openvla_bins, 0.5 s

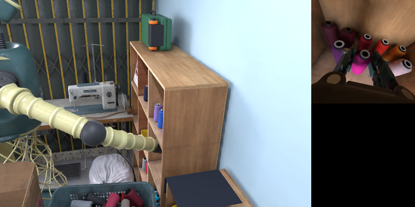R 185 351 1629, 79 44 43, 24 41 -88, 43. Base. Camera 1108, 2 -91 -42

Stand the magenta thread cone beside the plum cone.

137 134 133 128 128 128 69 128 128 128
